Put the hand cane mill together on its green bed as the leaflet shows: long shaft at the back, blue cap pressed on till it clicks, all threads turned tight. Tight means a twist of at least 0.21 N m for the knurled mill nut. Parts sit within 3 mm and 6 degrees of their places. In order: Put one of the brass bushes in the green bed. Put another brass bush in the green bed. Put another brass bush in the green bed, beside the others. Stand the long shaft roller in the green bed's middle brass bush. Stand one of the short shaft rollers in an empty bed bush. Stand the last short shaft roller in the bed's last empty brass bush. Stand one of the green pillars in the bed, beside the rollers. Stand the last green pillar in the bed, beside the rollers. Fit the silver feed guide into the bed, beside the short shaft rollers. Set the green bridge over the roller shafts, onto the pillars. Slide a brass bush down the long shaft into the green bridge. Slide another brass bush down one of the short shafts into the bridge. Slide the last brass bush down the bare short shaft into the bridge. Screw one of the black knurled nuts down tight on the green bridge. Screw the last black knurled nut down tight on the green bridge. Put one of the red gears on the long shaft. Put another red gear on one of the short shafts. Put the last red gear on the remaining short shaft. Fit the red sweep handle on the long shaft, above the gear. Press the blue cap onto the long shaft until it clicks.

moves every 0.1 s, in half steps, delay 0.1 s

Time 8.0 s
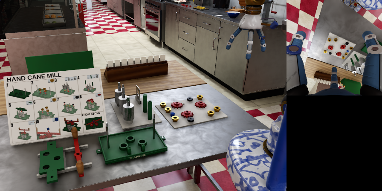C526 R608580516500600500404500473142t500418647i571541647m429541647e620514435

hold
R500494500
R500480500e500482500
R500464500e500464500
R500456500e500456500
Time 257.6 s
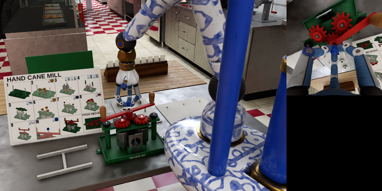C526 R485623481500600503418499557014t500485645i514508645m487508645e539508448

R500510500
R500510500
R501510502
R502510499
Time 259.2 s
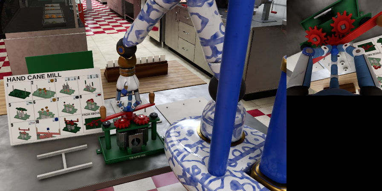C526 R485629481500600503418498557014t500486645i514508645m487508645e535509449

R500496500
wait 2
Rt500510495i485492491m515494492
R500494500t500501500i499500500m501500500
R500474500t500499500i501500500m499500500
R500448500t500499500i501500500m499500500
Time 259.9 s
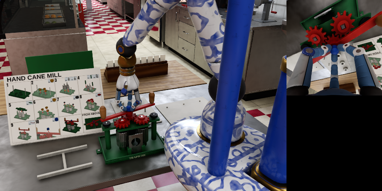C526 R485628481500600503418499557018t500484646i515509646m486509646e535509449

R502430499t500499499i500500499m499500499
R502430499t500492500i506504500m493504500
R500430500t500486501i511507501m488507501
R500430500t500482501i515509501m484509501
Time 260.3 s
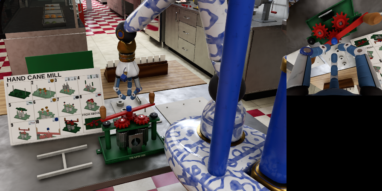C526 R485613481500600503418498557026t500479645i518510646m482510645e543506446

R500440500i512507501m487507501
R500454500t500493500i508504500
R500476500t500497500i504502500
hold
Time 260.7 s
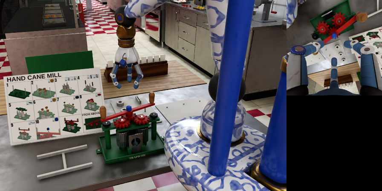C526 R485601481500600503418498557057t500463646i532518647m468518647e550504444

R498500501
hold
hold
hold
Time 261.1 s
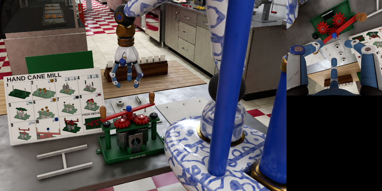C526 R485601481500600503418499557059t500462646i533519647m467518647e550504444

hold
hold
hold
hold
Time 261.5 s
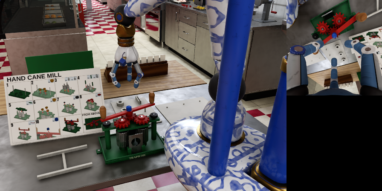C526 R485601481500600503418499557059t500462646i533519647m467518647e550504444

hold
hold
hold
hold
